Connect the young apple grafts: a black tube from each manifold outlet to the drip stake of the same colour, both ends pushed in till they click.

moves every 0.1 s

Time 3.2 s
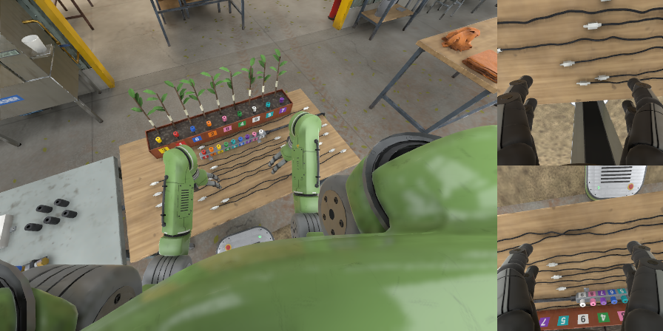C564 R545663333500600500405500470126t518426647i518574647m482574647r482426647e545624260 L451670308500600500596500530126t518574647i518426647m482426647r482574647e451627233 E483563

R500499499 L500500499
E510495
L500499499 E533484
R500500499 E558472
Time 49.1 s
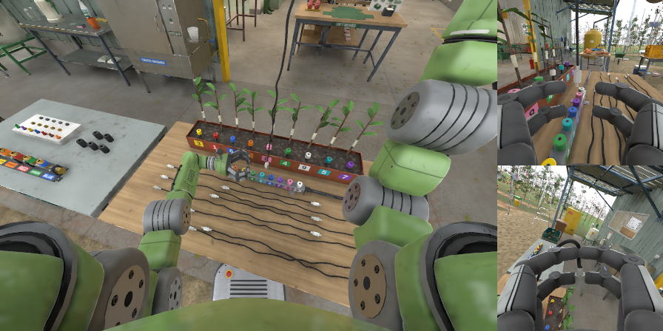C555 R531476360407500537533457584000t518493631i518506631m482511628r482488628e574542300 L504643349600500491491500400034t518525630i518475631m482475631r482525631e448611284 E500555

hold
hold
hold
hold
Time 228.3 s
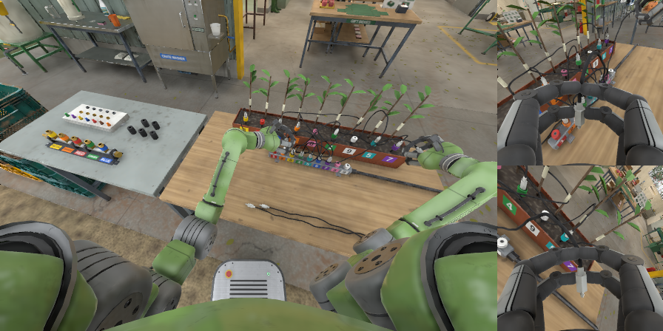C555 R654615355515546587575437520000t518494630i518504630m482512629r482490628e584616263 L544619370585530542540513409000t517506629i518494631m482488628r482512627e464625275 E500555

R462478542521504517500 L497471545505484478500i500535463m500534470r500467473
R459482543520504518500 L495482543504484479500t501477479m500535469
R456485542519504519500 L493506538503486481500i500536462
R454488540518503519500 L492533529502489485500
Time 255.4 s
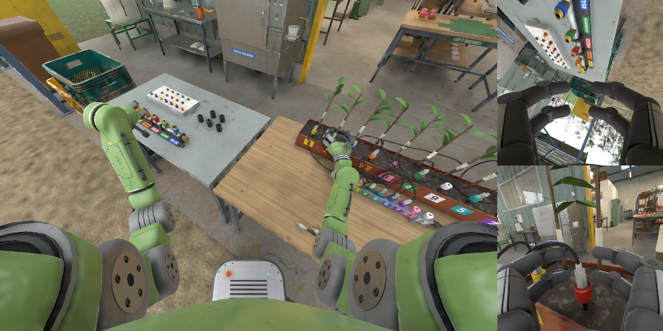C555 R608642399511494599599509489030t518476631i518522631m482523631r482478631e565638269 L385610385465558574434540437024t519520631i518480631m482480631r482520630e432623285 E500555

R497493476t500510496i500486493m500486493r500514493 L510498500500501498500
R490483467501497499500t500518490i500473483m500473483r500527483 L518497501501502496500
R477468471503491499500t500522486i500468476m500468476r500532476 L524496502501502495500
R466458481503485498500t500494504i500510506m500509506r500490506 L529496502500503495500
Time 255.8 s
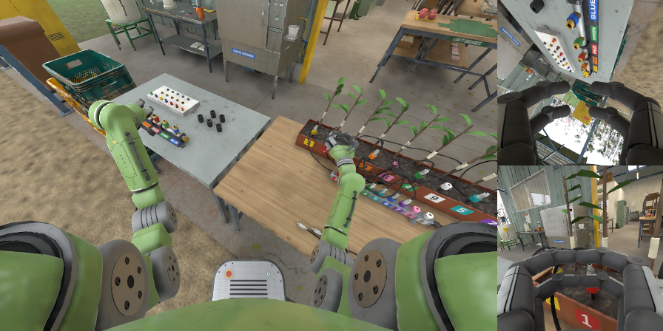C555 R601633388503492600600508497000t518490623i518504620m482506622r482494622e561639260 L394609386470559575435544438024t519520631i518480631m482480631r482520630e434623285 E500555

R459456491501480497500 L533496502500503494500
R462463496499481498500 L530497502500503494500
R478480499499488499500m500508503 L517497501
hold
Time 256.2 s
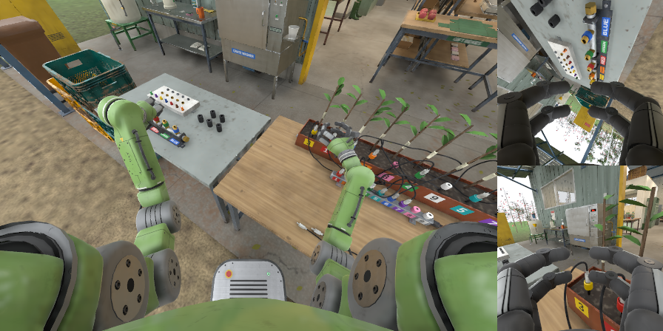C555 R588622387483493598598506517023t518480630i518519630m482519630r482480631e560637259 L403608387476561576436548440024t519520631i518480631m482480631r482520630e437622286 E500555

hold
R500499499500500500500 L500499499
hold
hold
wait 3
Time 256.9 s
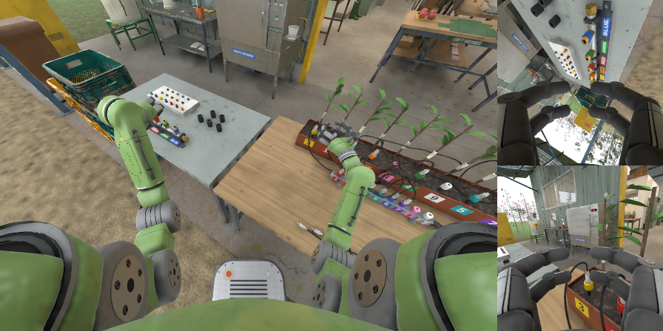C555 R589621387483493598598506518024t518480630i518520631m482520630r482480631e561637259 L404608387476561576436548440024t519520631i518480631m482480631r482520630e437622286 E500555

hold
R488491497496494499500 L509499499500501498500
R477483495492489497500 L519499499500502496500
R476482493485488496500 L527499499499503495500
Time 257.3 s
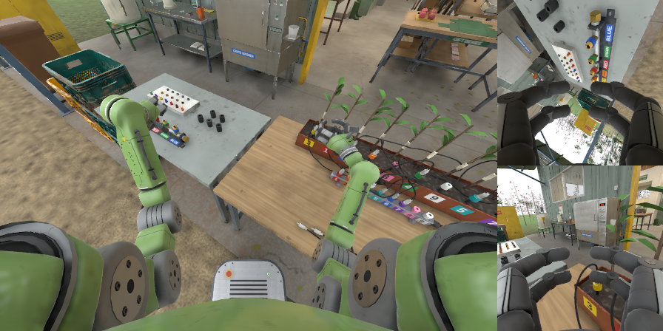C555 R584618386475499597597505525024t518480630i518520631m482520630r482480631e561635260 L407608387478561576436550441024t519520631i518480631m482480631r482520630e438622286 E500555

R486485493480491494500 L533499499499503494500
R509476498485496487500 L537499498499503493500
R531467505494499480500 L539499497498504492500
R543470504500500475500 L540501496497504491500
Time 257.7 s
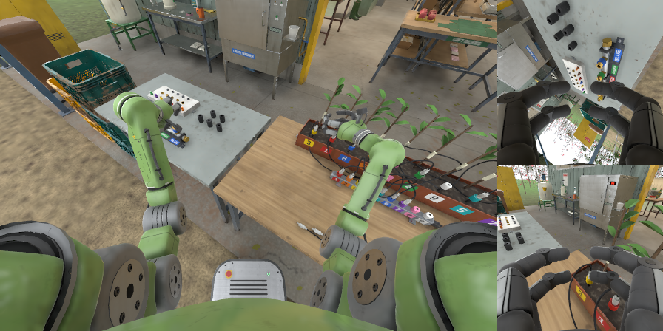C555 R588608386472523593594489531024t518480630i518520631m482520630r482480631e567627268 L424608387489565575439555443024t519520631i518480631m482480631r482520630e443621285 E500555

R547479498501502473500 L540503495496504491500
R547488491500503473500 L539506493496503492500
R546493485498504473500 L538509491495502492500
R546498480496504473500 L536512490493502491500
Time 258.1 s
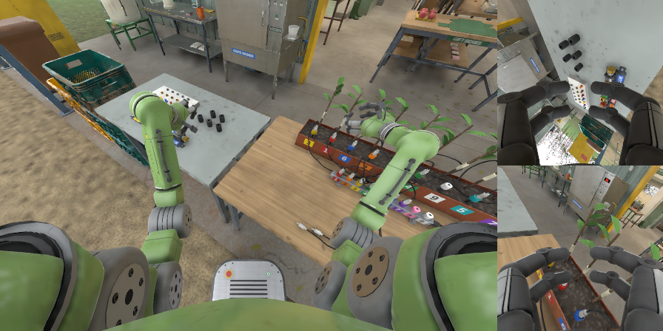C555 R608604382486533593584454528024t518480630i518520631m482520630r482480631e574623272 L441611384500571571444559441024t519520631i518480631m482480631r482520630e447620284 E500555

R547499478495505473500 L534516489491501491500
R547501475493505474500 L530521488489500492500
R547502472491505474500 L527526487488498492500
R548502467489505475500 L522529486487497493500
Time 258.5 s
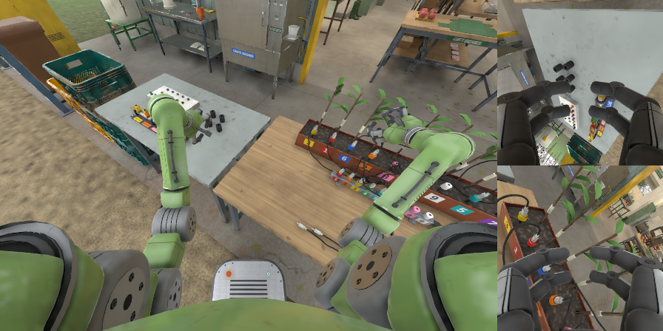C555 R629606371507544589564429530024t518480630i518520631m482520630r482480631e579621271 L454621379508580559452555432024t519520631i518480631m482480631r482520630e450619282 E500555

R548502464488506476500 L518532485486496494500
R547501461487506477500 L515532484486496495500
R546502458486505477500 L513533483486495496500
R544502455484505478500 L511534482485495498500
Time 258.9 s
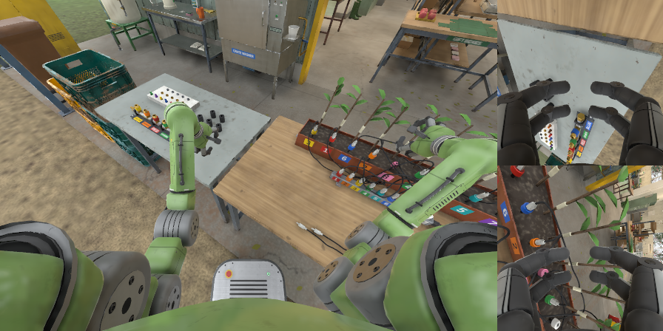C555 R650607354529554579540418542024t518480630i518520631m482520630r482480631e583620268 L460635372509590542460542419024t519520631i518480631m482480631r482520630e452619280 E500555

R542503454483505479500 L510533481485495499500
R540503452482505481500 L509533480485496500500
R538505450481505482500 L507533480485496501500
R535508449479504483500 L506532480486495502500
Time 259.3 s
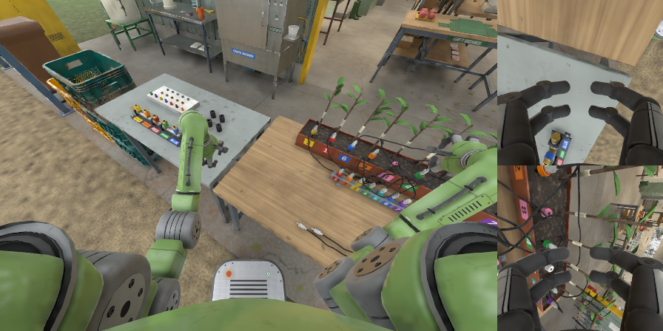C555 R667609334550562561521423561024t518480630i518520631m482520630r482480631e586620265 L464650363506597522465523409024t519520631i518480631m482480631r482520630e454619279 E500555

R531512449478503485500 L505531480486495502500
R525519454478502487500 L503527481487496503500
R518525461478500489500 L502522483489497503500
R511527472481498492500 L501518486491497503500
